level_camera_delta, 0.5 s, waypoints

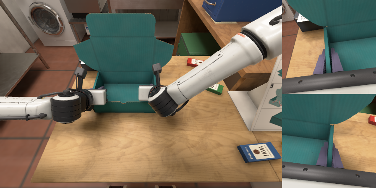R 58 433 384, 0 64 77, 100 1 -1, 9. L -183 433 369, 0 63 77, 100 0 0, 14. Base. Head 0 52. Camera 456, 0 78 62, 100 0 0

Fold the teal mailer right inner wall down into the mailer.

R500501501501501500498 L500493507500500500501 B500500500 E500500
